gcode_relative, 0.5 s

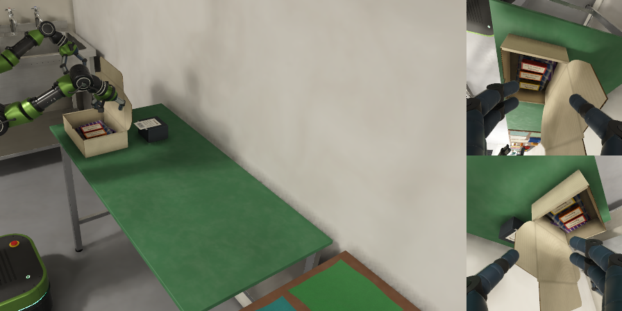R 578 -254 283, 32 53 -79, -83 56 4, 65, tips 0 -42 146, 12 40 146, -12 40 146. L 602 209 269, 10 -48 -87, 99 16 3, 64, tips 0 41 145, 12 -40 147, -12 -40 147. Base. Camera -20 -1814 1071, 54 66 -52, 80 -59 9

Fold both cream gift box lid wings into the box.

T1 G91 G1 X66.3 Y3.5 Z0.2 A3.2 B-3.7 C13.4 S65.3
T2 G91 G1 X48.6 Y23.6 Z9.7 A-11.0 B-0.9 C3.5 S64.7
